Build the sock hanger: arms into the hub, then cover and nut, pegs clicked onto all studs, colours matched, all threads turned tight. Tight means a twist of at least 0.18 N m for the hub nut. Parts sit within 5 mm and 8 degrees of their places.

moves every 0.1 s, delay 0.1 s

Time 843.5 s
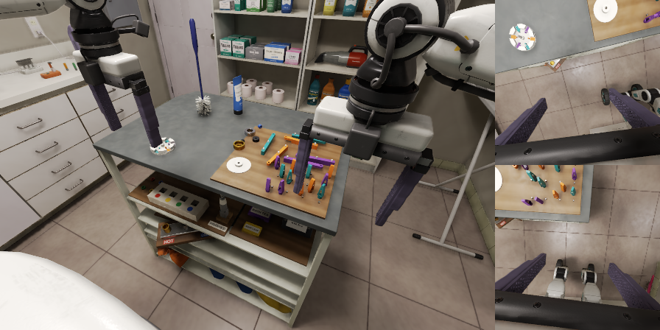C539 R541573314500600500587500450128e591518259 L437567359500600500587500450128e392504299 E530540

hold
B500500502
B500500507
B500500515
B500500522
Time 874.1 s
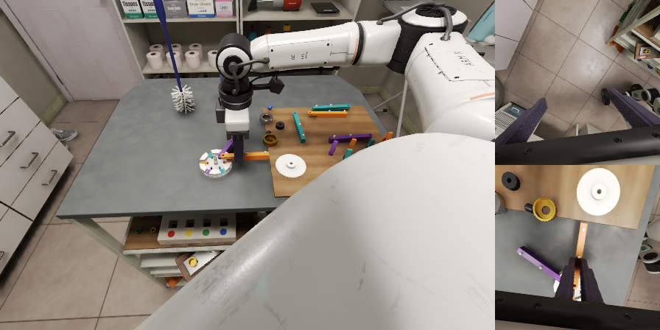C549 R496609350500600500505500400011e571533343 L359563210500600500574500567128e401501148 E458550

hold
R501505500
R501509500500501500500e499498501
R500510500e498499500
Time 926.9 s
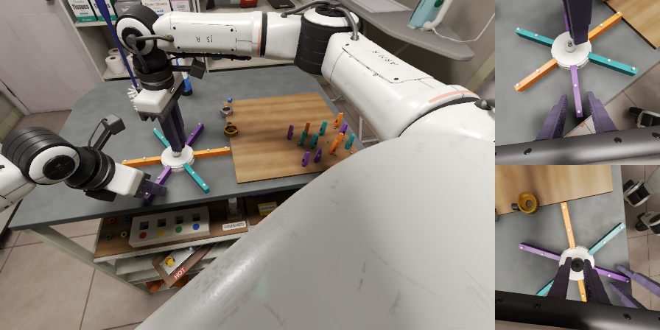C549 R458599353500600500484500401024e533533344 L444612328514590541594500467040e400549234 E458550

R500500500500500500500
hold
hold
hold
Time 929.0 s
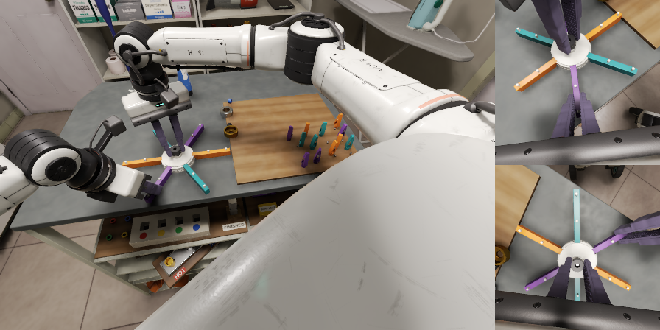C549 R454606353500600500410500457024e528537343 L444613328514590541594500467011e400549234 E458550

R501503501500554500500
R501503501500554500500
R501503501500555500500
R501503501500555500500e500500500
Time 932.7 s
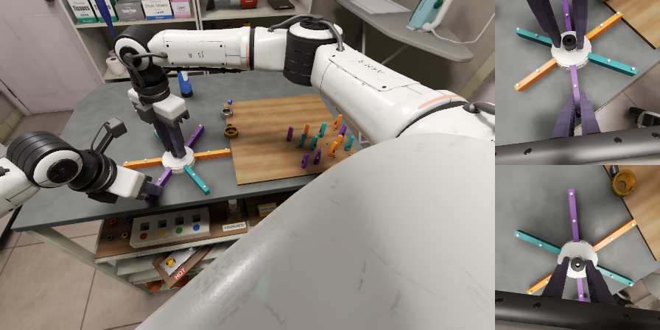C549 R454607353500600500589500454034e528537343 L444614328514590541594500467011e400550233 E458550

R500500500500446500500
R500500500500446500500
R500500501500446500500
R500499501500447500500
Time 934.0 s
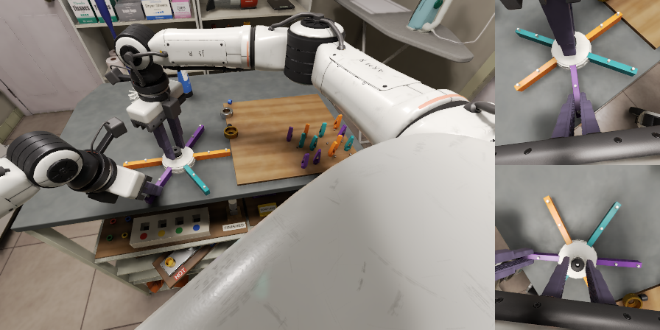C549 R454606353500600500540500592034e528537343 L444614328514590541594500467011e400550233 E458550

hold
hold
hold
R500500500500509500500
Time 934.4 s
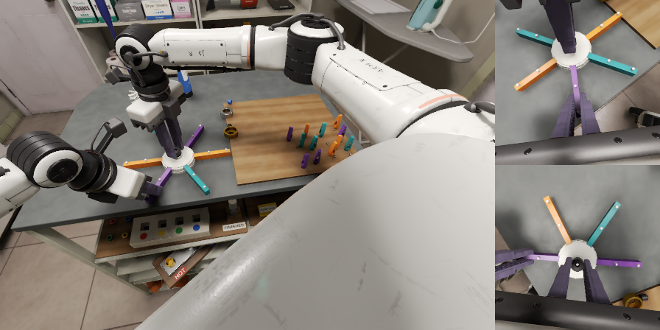C549 R454606353500600500540500592024e528537343 L444614328514590541594500467011e400550233 E458550

R500500500500527499500e498495500
R500501501500542499500
R500501501500549500500
R500501500500553500500
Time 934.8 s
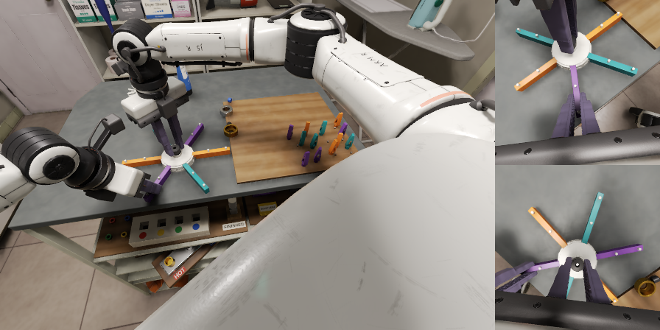C549 R454604353500600500571500571024e528534343 L444612328514590541594500467011e400549234 E458550

R500501500500554500500
R500500500500554499500
R500500500500554499500
R500501500500554500500
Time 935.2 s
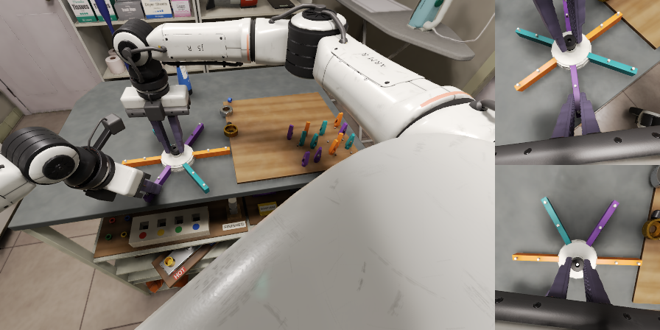C549 R454605353500600500600500497024e528534343 L444612328514590541594500467011e400549233 E458550

R500501500500554500500
R500501500500553500500
R500501500500553500500
R500501500500554500500
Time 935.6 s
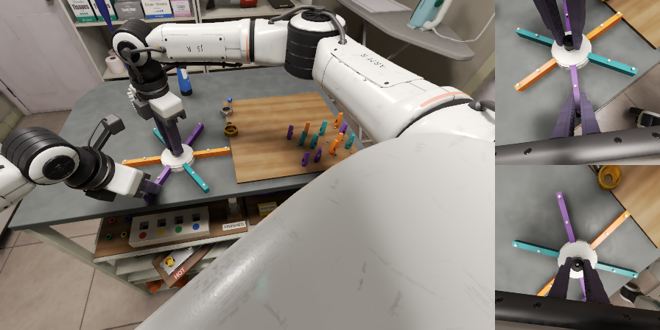C549 R454605353500600500566500425024e528535343 L444612328514590541594500467011e400549234 E458550

R500501500500554500500
R500500500499554500500
R500500500499554500500
R500501500500554500500
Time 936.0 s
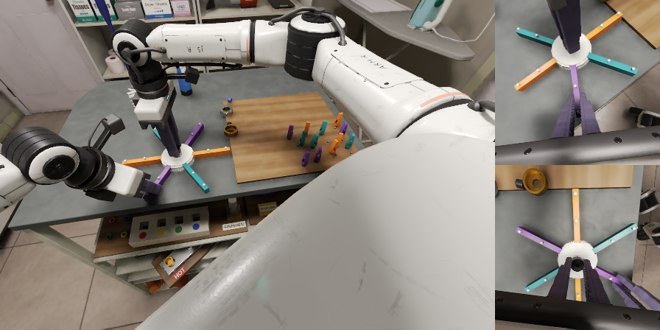C549 R454605353500600500490500401024e528535343 L444612328514590541594500467011e400549234 E458550

R499501500500554500500
R499501501500554500500
R500501501500554500500
R500501501500554500500
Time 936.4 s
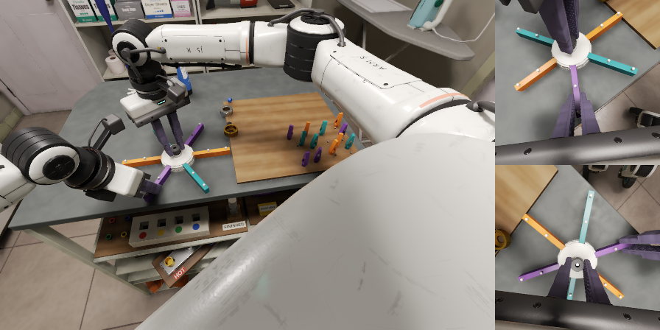C549 R454605353501600500420500440024e528536343 L444612328514590541594500467011e400549234 E458550

R500500501500554500500
R500500501500554500500
R500501501500554500500
R500501501500554500500
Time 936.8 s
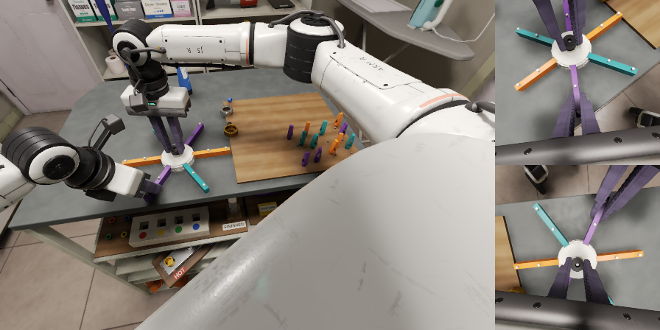C549 R454605353500600500402500518024e528536343 L444612328514590541594500467011e400549234 E458550

R500501501501554500500
R500501500501551500500
R500501500500547500500
R500501500500534500500
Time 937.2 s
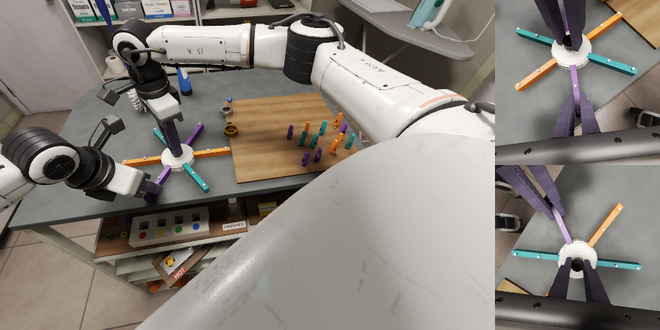C549 R454605353500600500445500583024e528537343 L444612328514590541594500467011e400549234 E458550

R500500500500516500500
hold
hold
R500500500500499500511
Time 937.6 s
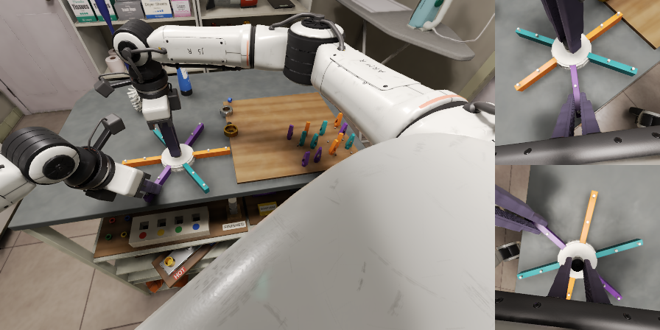C549 R454605353500600500474500596024e528537343 L444612328514590541594500467011e400549234 E458550

hold
hold
hold
R500500500500497500500
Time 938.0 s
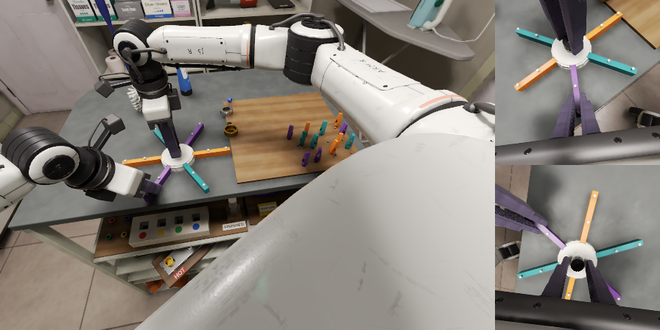C549 R454605353500600500473500596035e528537343 L444612328514590541594500467011e400549234 E458550

R500500500500482500500
R500500501500465500500
R500500501500454500500
R500500500500449500500
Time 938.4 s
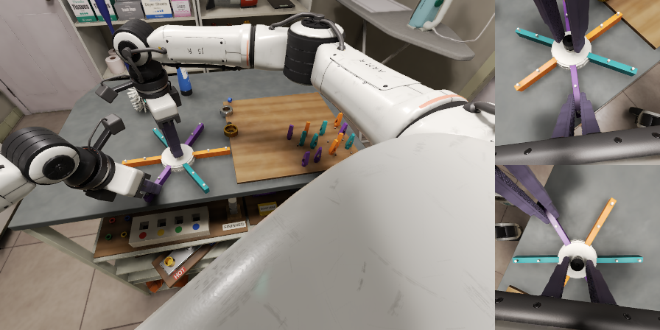C549 R454605353500600500440500580035e528537343 L444612328514590541594500467011e400549234 E458550

R500501500500447500500
R499501500500446500500
R499500500500446501500
R500500500500446501500
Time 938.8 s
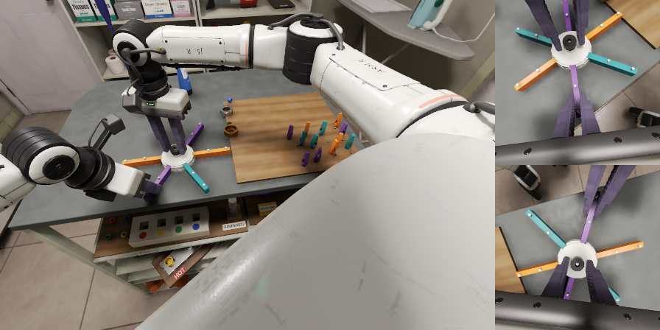C549 R454605353500600500401501512035e528537343 L444612328514590541594500467011e400549234 E458550

R500500500500446500500
R500500500500446500500
R500500500500446500500
R500500500500446500500
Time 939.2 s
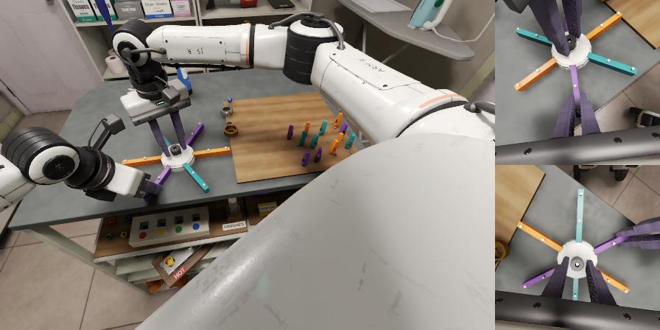C549 R454605353500600500424500435035e528537343 L444612328514590541594500467011e400549234 E458550

R500500500500446500500
R500500500500446500500
R500500500500446500500
R500500500500447500500
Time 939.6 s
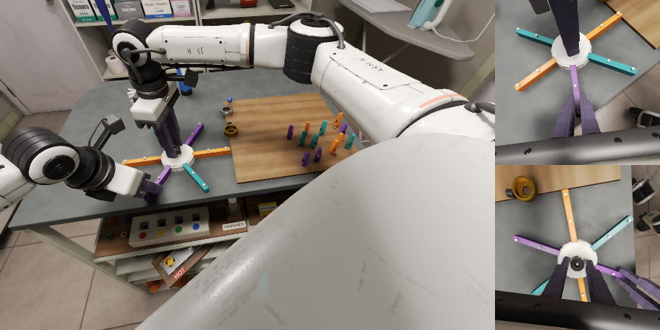C549 R454605353500600500497500400035e528536343 L444612328514590541594500467011e400549234 E458550

R500500500500447500500
R500500501500446500500
R500501501499446500500
R500501500499446500500
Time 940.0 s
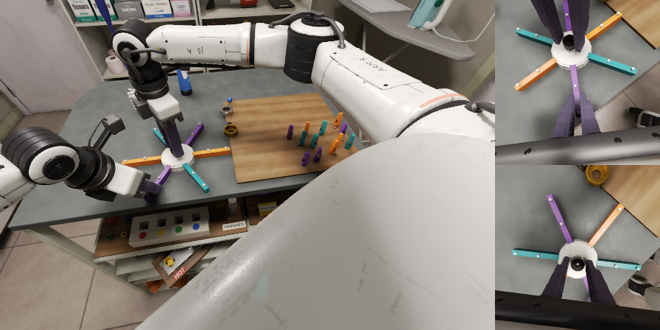C549 R454605353500600500571500429035e528536343 L444612328514590541594500467011e400549234 E458550

R500500499500446500500
R500500500500446500500
R500500501500446500500
R500500500500446500500
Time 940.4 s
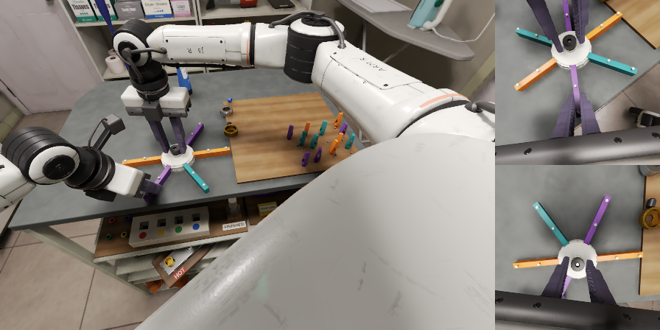C549 R454605353500600500600500504035e528536343 L444612328514590541594500467011e400549234 E458550

R500500500500447500500e501497500
R500500500500447500500
R500500500500451500500
R499500500500458500500
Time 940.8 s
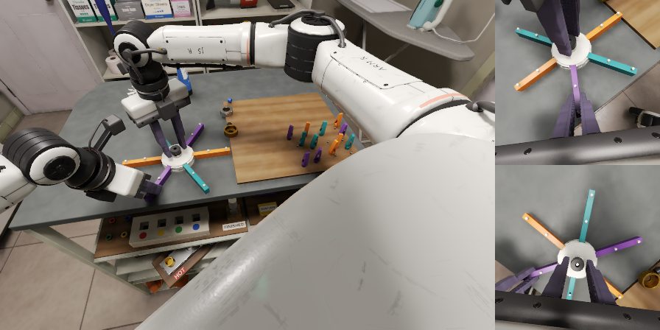C549 R454605353500600500566500575035e528536343 L444612328514590541594500467011e400549234 E458550

R499500500500475500500
R500500500
R500500500500499500500
R500500501500500500465
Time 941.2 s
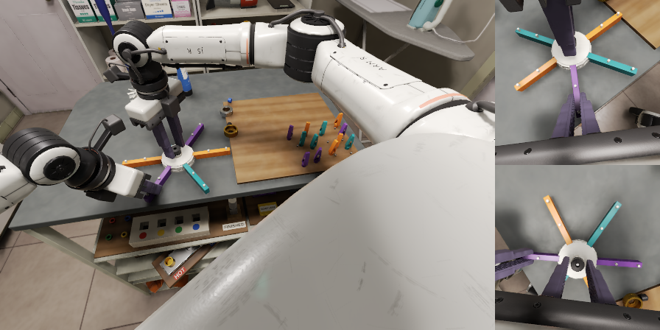C549 R454605353500600500540500592035e528536343 L444612328514590541594500467011e400549233 E458550

hold
hold
hold
hold
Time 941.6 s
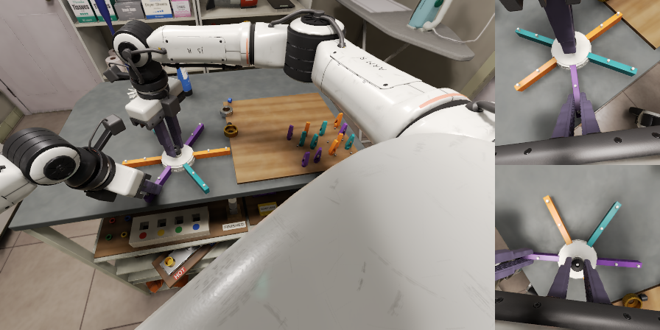C549 R454605353500600500540500592024e528536343 L444612328514590541594500467011e400549234 E458550

hold
R500500500500503500500
R500500500500518500500
R500500500500535500500
R500500500500546500500
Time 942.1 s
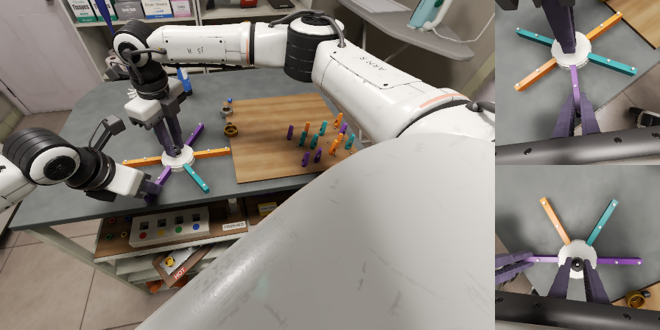C549 R454605353500600500550500586024e528536343 L444612328514590541594500467011e400549234 E458550

R500500500500552500500
R500500500500554500500
R500500500500554500500
R500500500500553500500e501498500
